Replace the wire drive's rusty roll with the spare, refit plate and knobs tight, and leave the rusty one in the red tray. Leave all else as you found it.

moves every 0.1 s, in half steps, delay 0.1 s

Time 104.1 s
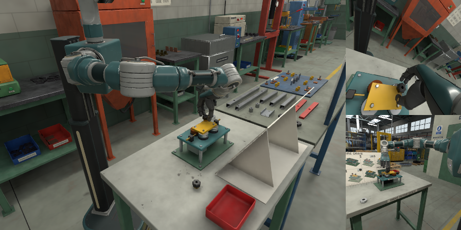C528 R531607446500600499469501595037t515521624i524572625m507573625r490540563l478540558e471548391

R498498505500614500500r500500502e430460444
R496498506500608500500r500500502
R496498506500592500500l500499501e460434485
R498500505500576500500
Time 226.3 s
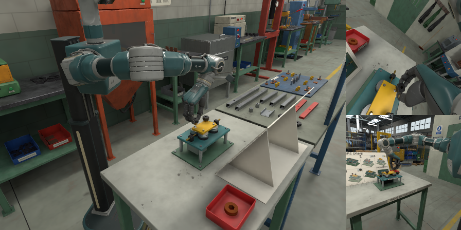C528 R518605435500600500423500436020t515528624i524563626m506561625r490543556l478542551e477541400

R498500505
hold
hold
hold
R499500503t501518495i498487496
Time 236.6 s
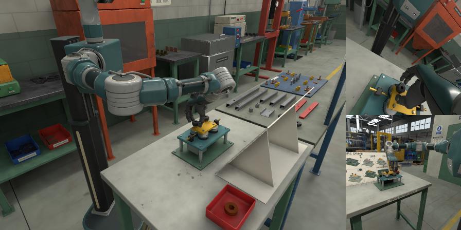C528 R519608435501600501432499573037t515521625i524573625m506572625r490540566l478539559e465556384

R499500503497382499500
R499500503497382497500
R498500501497382497500e531402554
R498498501497386497500e519388546
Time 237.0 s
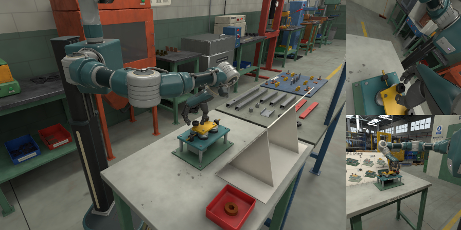C528 R519608435500600502400500500037t515521625i524573625m506572625r490540566l478539559e476555396

R499496498497400499500e506460519
R498500501500438500500
hold
hold
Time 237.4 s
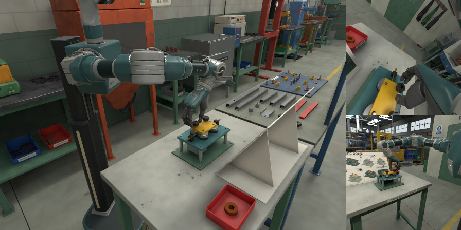C528 R519608435500600500422500438037t515521625i524573625m506572625r490540566l478539559e478544401

hold
hold
hold
R499500503
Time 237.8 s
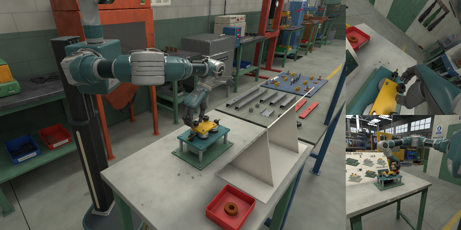C528 R519608435500600500422500437037t515521625i524573625m506572625r490540566l478539559e478544401

hold
R497500503500498500500
R497500503
R499500503500500500500
Rt500502500m500499500
Rt500506500i500495500m500495500
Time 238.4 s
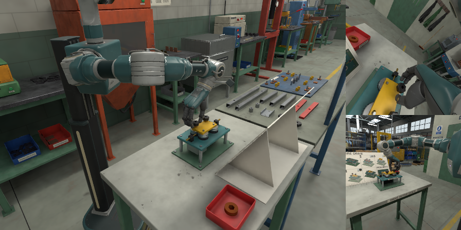C528 R519608435500600500423500437037t515521625i524573625m506572625r490540566l478539559e478544401

R498498501500502500500t500506500
R498498501500504500500t500506500i500495500m500495500
R498498501500504500500t500506500i500495500m500495500
R499500503500508500500t500501499i500495500m500495500
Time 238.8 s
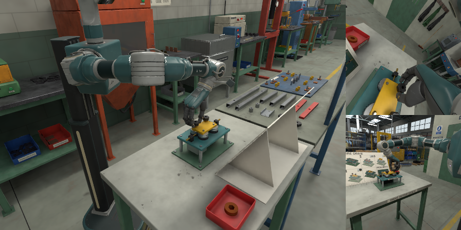C528 R519608435500600500422500438026t515527625i524567625m506567625r490540566l478539559e478544401

R497500503500514500500t500500499i500495500m500495500
R497500503498542501500t500505499i500499500m500499499
R499500503498582501500t501512498i499498499m500496498r500500499l501500499e497514493
R501498502498608501500t502519495i499495498m500494497r500500497l501500497
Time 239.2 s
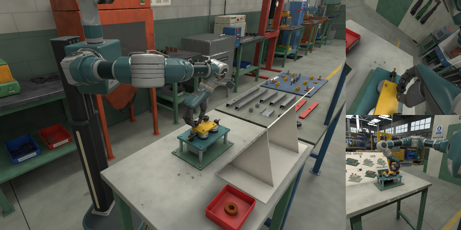C528 R519608435500600500410500456023t514527625i524564626m506564625r490540566l478539559e478545401

R498498501500618500500t503520494i498492497m500492497e477514464
R496498502500618500500t503518495r500500497l501500497
R496498502500618500500r500500497l501501497e456510443
R496498502500618500500i499491498
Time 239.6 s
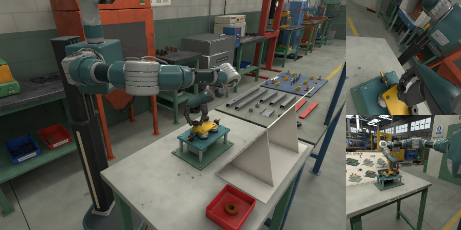C528 R519609435500600500406500535020t514530624i524565625m506564625r491540563l479539556e474548395

R496496502500620500500t504518495r500500497l500500498e433500430
R497496503500620500500r499500497l500500498
R497498503500618500500e417490434
R495498504500618500500
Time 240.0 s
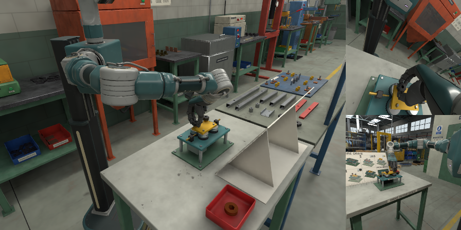C528 R519609435500600499464501593020t514530625i524564625m507564625r490540559l479540553e461548381

R495498504500618500500r500501498l500501499e416476450
R496498506502608499500
R496496506501594497500
R496498506499584498500t505518494m499492497r500501499l500501499
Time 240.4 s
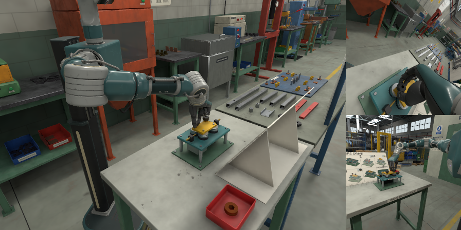C528 R519609434500600500540500591020t514530625i524564625m507564625r490540557l479541552e445544371

R496498506500576500500e478452501
R496498506500568500500e486458504
R497498508500564500500r500502499e494484501
R497498508498564501500e498516495
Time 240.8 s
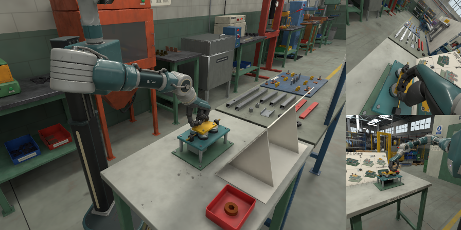C528 R519609434499600500581500559020t515530624i524564625m506564625r490541556l478541551e439536370

R496498506498570501500e506536495
R496498506497580499500e515552495
R496498506497590499500
R498498505497602499500
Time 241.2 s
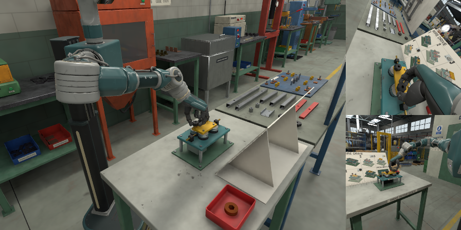C528 R519609434499600500599501510019t515530624i524564626m506564625r490543556l478541551e441541369

R498498505498612501500
R500500504498616501500
R500500504496618502500e595488573
R500498504496618502500
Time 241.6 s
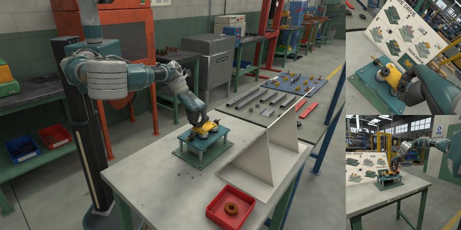C528 R519609435500600502578501437019t515530624i524564625m506563625r490543556l478541551e456543377

R500498504495618502500e576476580
R499500503496618502500e563450586
R499498503496620502500e551436587
R499498503496620502500e539450577
